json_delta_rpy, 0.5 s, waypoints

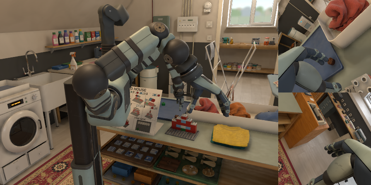R 435 -357 441, 0 0 -100, 100 0 0, 81, tips 13 -10 103, 18 89 104, 3 90 105, -11 90 102. L 415 395 145, 0 0 -100, -15 -99 0, 54, tips 12 -7 104, 20 -72 105, 5 -74 105, -8 -34 55. Base. Camera 311 -975 701, -12 94 -31, 99 12 -2

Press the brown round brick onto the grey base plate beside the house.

{"right": {"position": {"x": 0.0, "y": 0.1, "z": 0.0}}, "left": {"position": {"x": -12.3, "y": 106.8, "z": -40.7}, "rotation": {"roll": 0.3, "pitch": 0.6, "yaw": 20.8}, "grip": 0.48, "thumb": {"thumb_x": 0.1, "thumb_y": -4.3, "thumb_z": 0.0}, "index": {"index_x": 0.0, "index_y": 3.9, "index_z": 0.0}, "middle": {"middle_x": 0.0, "middle_y": 6.0, "middle_z": 0.0}, "ring": {"ring_x": 0.0, "ring_y": 0.0, "ring_z": 1.0}}, "base": {"forward": -0.1, "left": 0.0, "turn_left": 0.0}}
